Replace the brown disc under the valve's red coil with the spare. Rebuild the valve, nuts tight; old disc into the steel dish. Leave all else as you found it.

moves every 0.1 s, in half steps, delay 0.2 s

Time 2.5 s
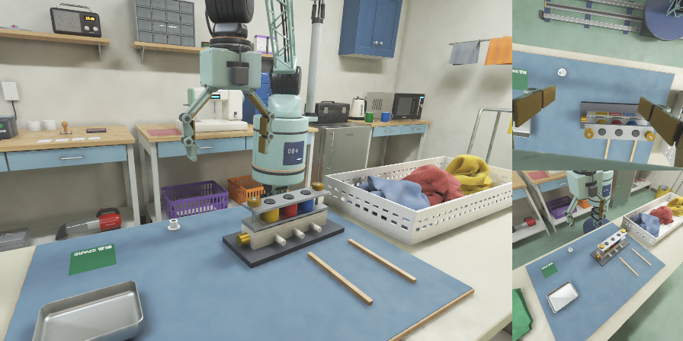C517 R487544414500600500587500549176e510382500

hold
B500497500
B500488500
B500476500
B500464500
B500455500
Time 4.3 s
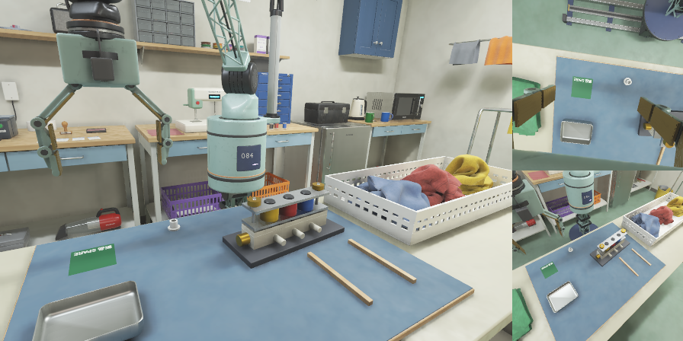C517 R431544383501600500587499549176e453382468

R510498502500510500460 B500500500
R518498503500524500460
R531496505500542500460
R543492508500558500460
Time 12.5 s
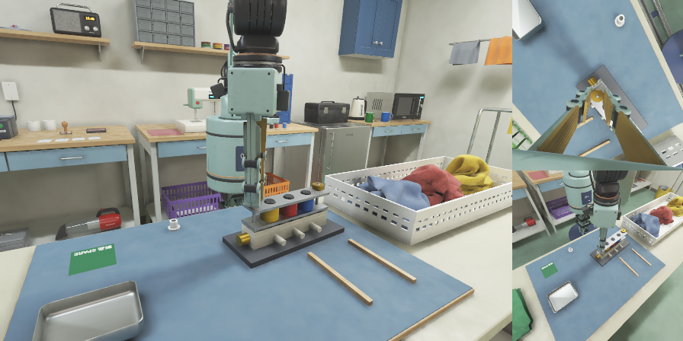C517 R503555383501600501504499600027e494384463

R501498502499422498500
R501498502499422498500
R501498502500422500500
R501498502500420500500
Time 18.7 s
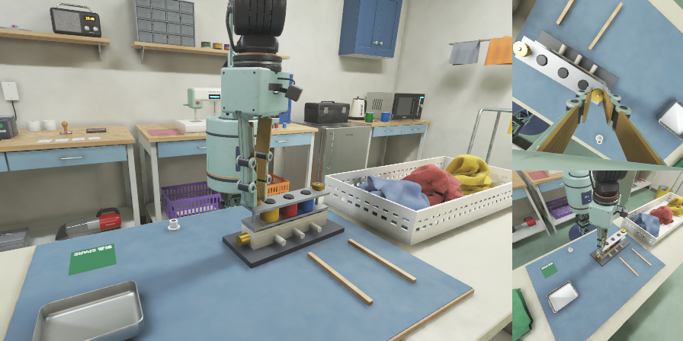C517 R503555383501600500454500411027e494384463

R501500502500422500500
R501500502500422500500
R501500502500422500500
R501500502500422500500
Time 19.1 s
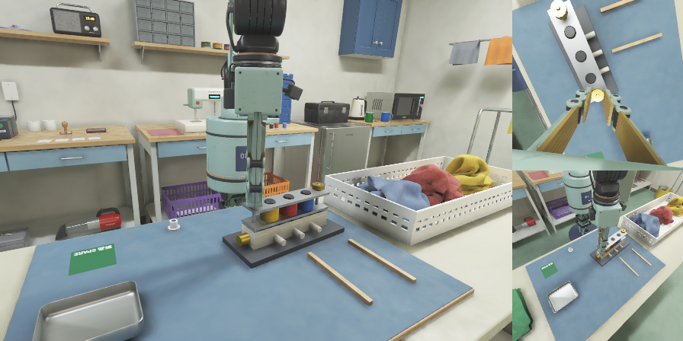C517 R503555383500600500513500401027e495384463

R501500502500422500500
R500500503499422498500
R500500503499422498500
R500500503500422500500
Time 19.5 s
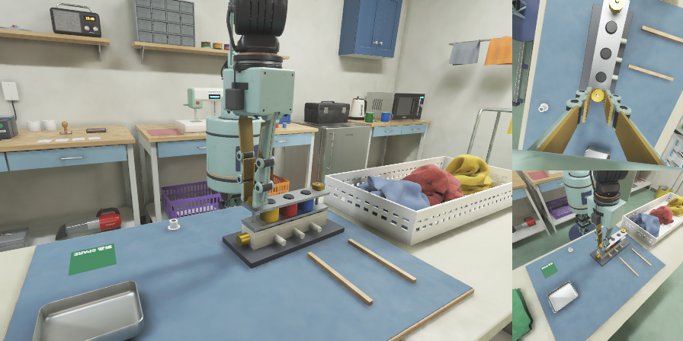C517 R503555383500600500567500426027e495384463

R501498502501422502500
R500498503500420500500
R500498503500422500500
R500498503500422500500
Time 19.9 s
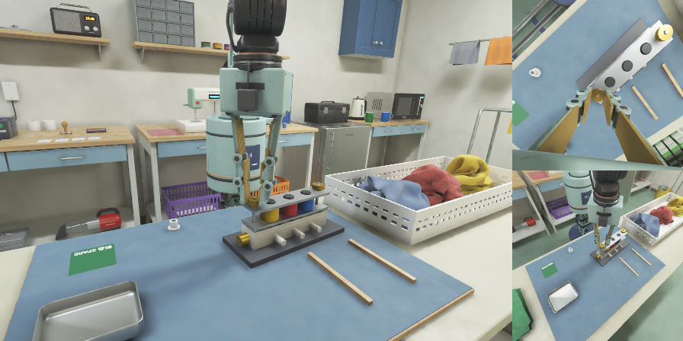C517 R503555383501600500597499477027e495384463

R500498503501422502500
R500498503500422500500
R500498503500422500500
R500498503500422500500
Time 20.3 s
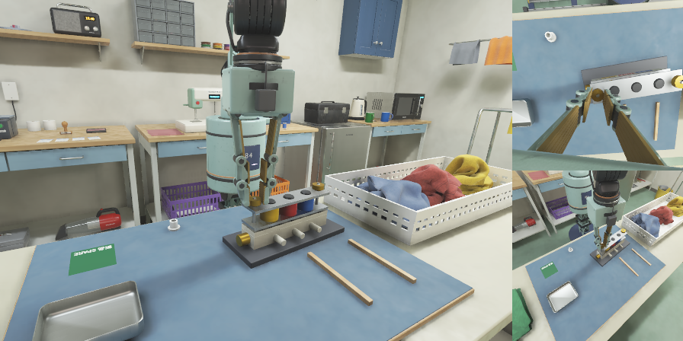C517 R503555383501600500593499537027e495384463

R500498503501422502500
R498498501500422500500
R498498501500422500500
R498498501500422500500
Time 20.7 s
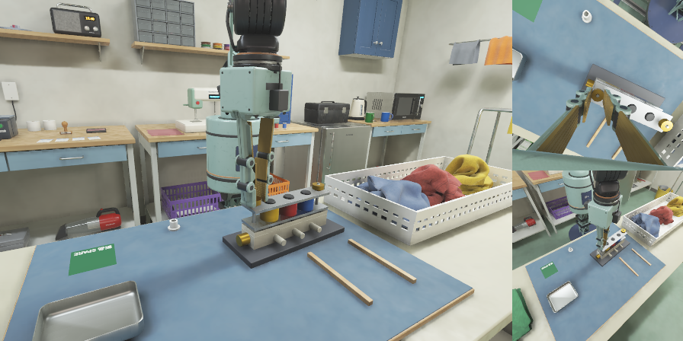C517 R503555383501600500556499583027e495384463

R498498501498422501500
R498498501498422501500
R498500501498422501500
R498500501500422500500
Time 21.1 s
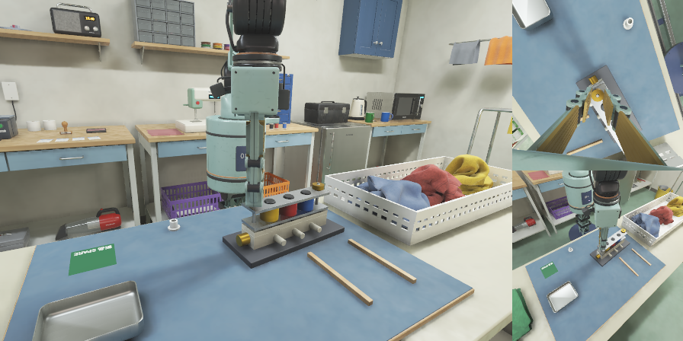C517 R503555383501600500491500600027e494384463

R498500501500422500500
R498500501500422500500
R498500501498422501500
R498500501498422501500
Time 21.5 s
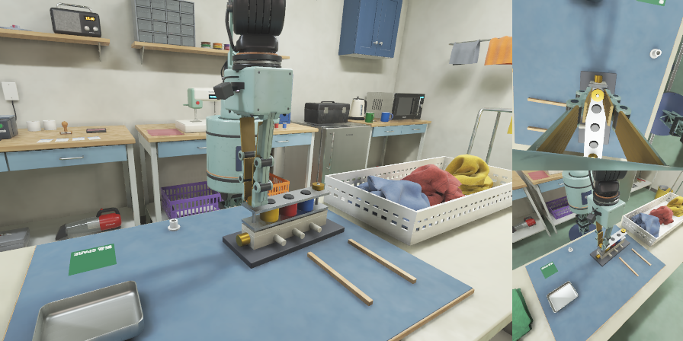C517 R503555383501600501442500582027e494384463

R498498501500420500500
R500498500500422500500
R500498500500440500500
R500500500500472500500
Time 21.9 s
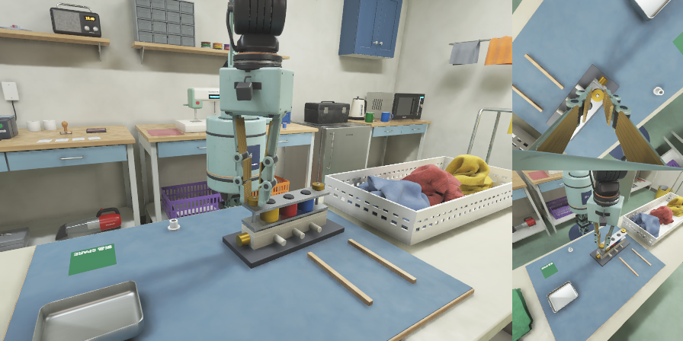C517 R503555383501600501406501534027e495384463

hold
hold
R500500500500504500510
R500500500500512500500
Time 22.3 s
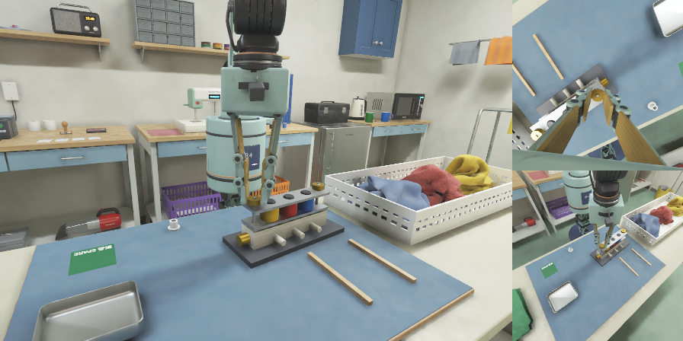C517 R503555383501600501401501515027e494384463

R500500500500538500500
R500500500500566500500
R500498500500578500500
R500498500501580502500
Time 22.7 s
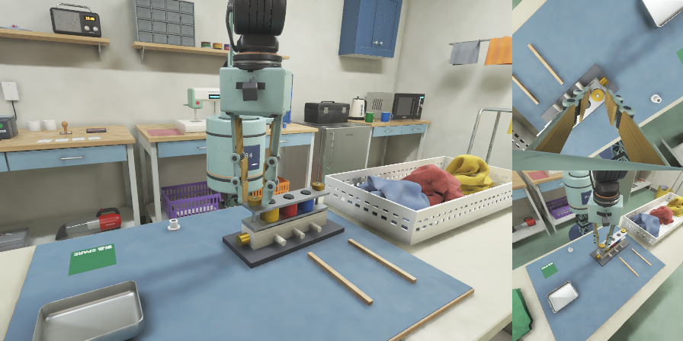C517 R503555383501600500406501535037e494384463

R500500500501580502500
R500502500500580500500
R500500500500580500500
R500500500500580500500
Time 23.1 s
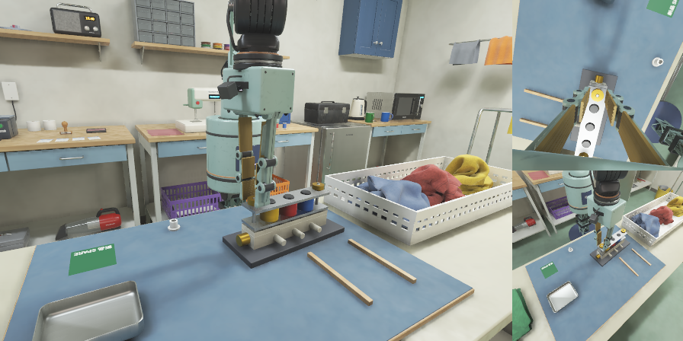C517 R503555383500600501444500583037e495384463

R500500500500580500500
R498500501500580500500
R500500500501580502500
R500500500501580502500
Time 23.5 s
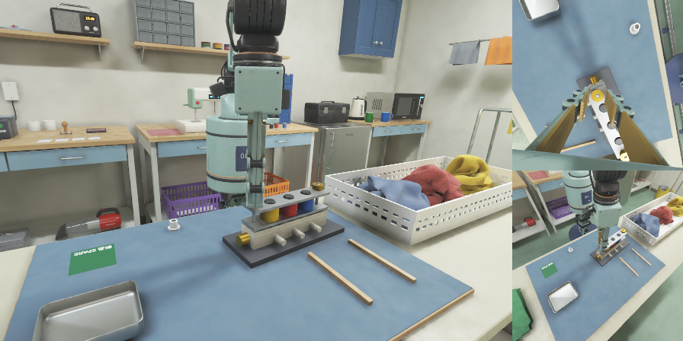C517 R503555383501600500503500600037e495384463

R500500500500580500500
R500500500500578500500
R500500500500578500500
R500500500500580500500
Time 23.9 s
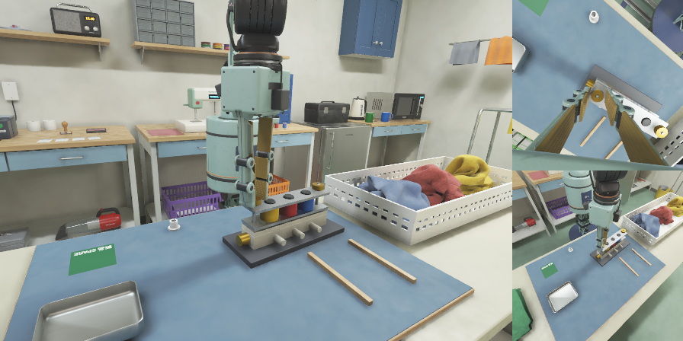C517 R503555383500600500560500580037e495384463

R500500500500580500500
R502500499502580499500
R500500500502580499500
R498500501500580500500
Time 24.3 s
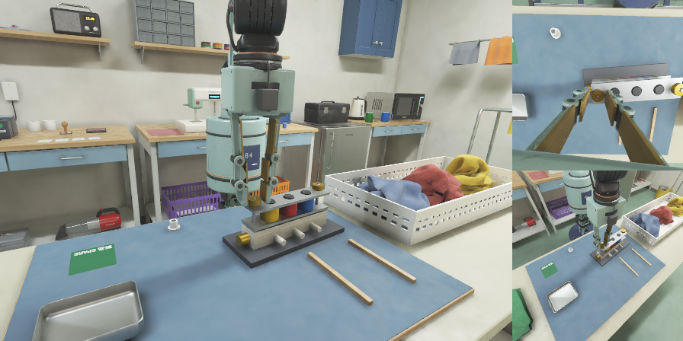C517 R503555383500600500595500531037e495384463

R500500500500580500500
R500500500501578502500
R500500500501578502500
R502500499500580500500
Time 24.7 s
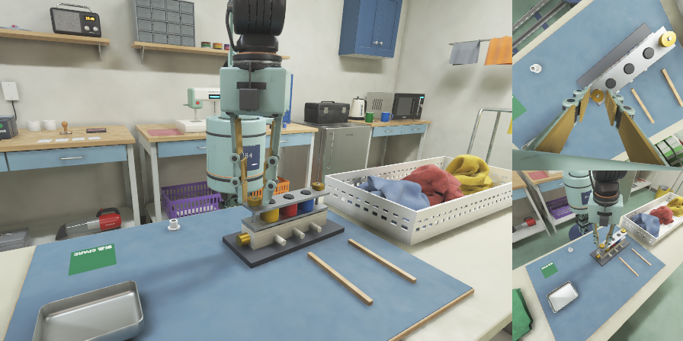C517 R503555383501600500595499470037e494384463

R500500500500580500500
R500500500500580500500
R500500500500580500500
R500500500500580500500
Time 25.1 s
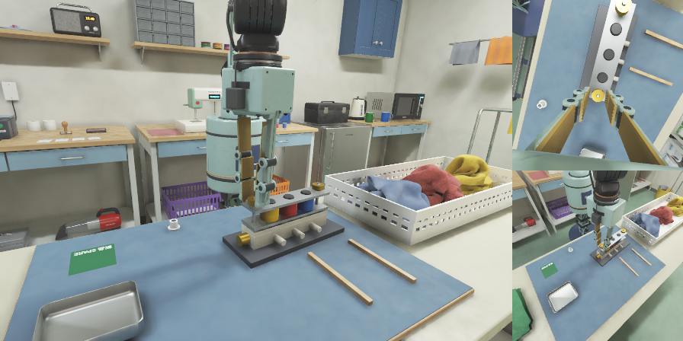C517 R503555383500600500561500420037e495384463

R500500500500580500500
R500500500500580500500
R500500500500580500500
R500500500500578500500
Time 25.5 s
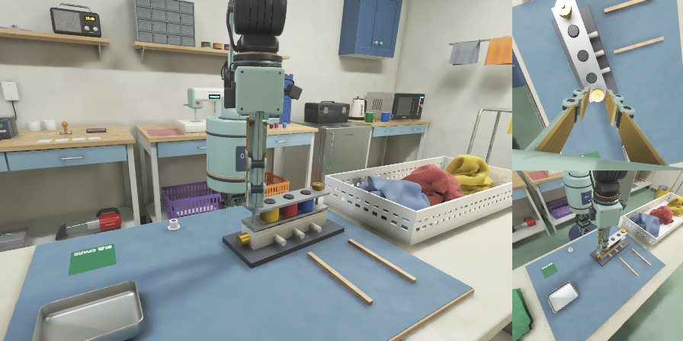C517 R503555383500600500503500400037e495384463

R500500500500578500500
R501500502500580500500
R501500502502578499487
R500500500502550499500
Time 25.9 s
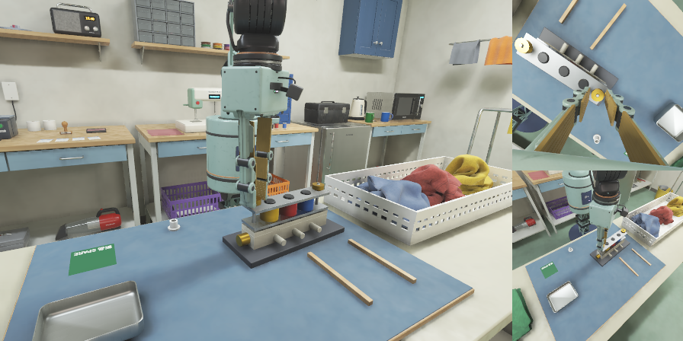C517 R503555383500600500445500417037e495384463

R499500498500522500500
R500500500500508500500
hold
R500500500500472500500
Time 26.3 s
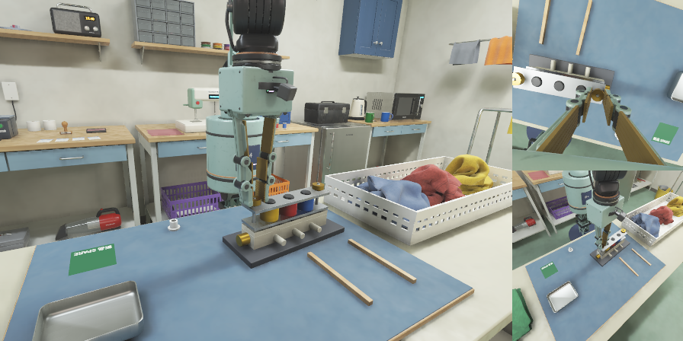C517 R503555383501600500421501439027e494384463

R500500500500440500500
R500500500500424500500
R500500500500422500500
R500500500500422500500
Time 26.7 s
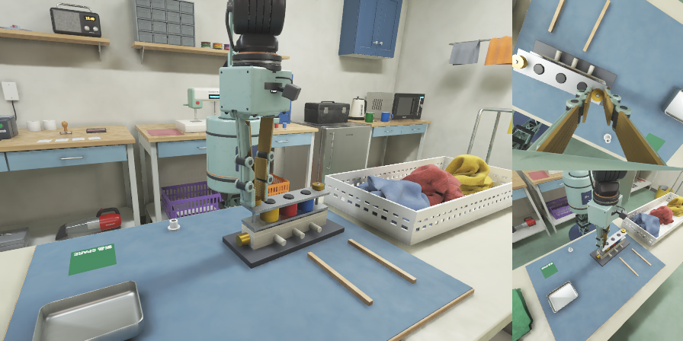C517 R503555383501600500441501419027e494384463

R501500502500422500500
R501500502500422500500
R501500502500422500500
R501500502499422498500
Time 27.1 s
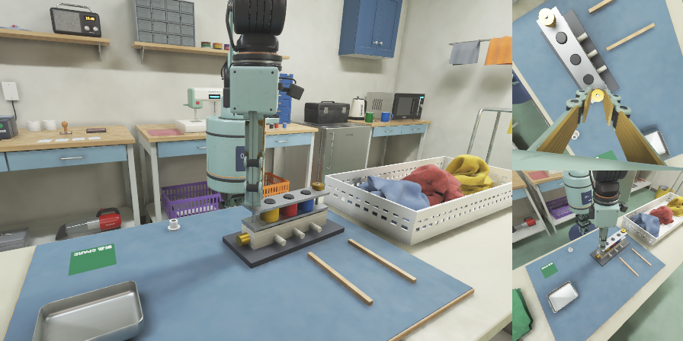C517 R503555383500600501506501400027e495384463

R501500502499422498500
R501500502500422500500
R501500502500422500500
R500500503500422500500
